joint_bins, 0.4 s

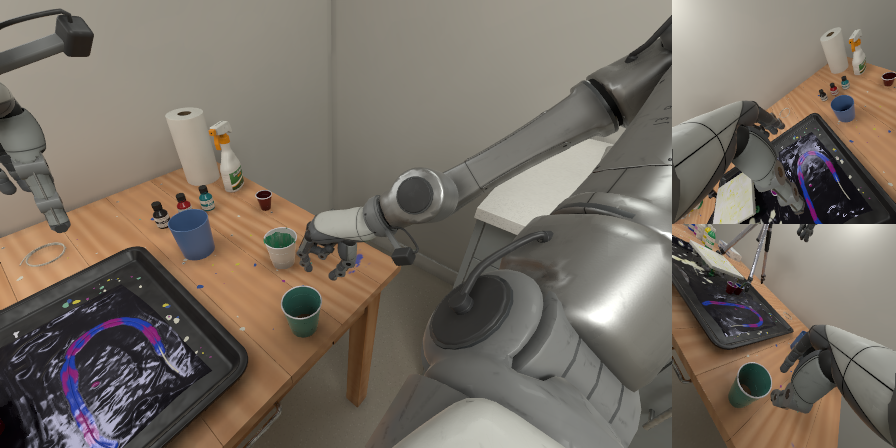R joints 41 124 -80 140 -54 -6 141, 388 -346 154, 21 10 -97, 87 43 23, 18, tips 14 26 134, 17 72 135, 7 47 80, -11 44 71. L joints 110 34 -65 91 -103 96 -101, 556 -80 373, 0 0 -100, -100 0 0, 104, tips 9 10 133, 25 -112 135, 6 -113 135, -11 -113 131. Torso joints 623. Camera 110 -68 573, 51 -59 -62, -76 -65 0

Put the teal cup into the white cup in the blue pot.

167 115 82 120 84 127 152 34 128 129 128 128 128 129 128 128 129 128 128 129 128 128 128 128 128 128 128 255 128 128 128 128 128 128 128 128 128 128 128 128 128
